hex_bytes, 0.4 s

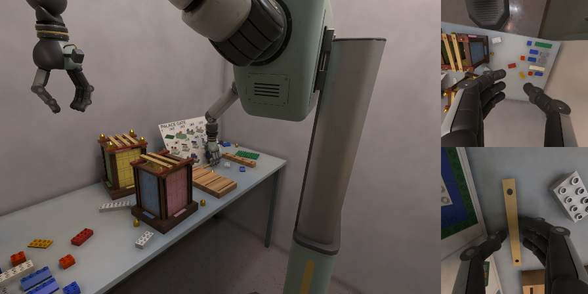R -33 586 1308, 1 100 0, 75 -1 -66, 25, tips 0 -22 145, 23 22 146, 0 21 146, -23 21 146. L -378 112 565, 0 100 1, -57 1 -82, 31, tips 0 25 145, 23 -23 147, 0 -23 147, -23 -24 147. Base. Camera 604, 1 34 94, 100 -4 0

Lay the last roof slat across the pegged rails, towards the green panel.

800800800800800800F7F8008587FB8007BD8018007BF8018007B88017FC7FC800800800800C28800800800800800800800800800800800800800800800
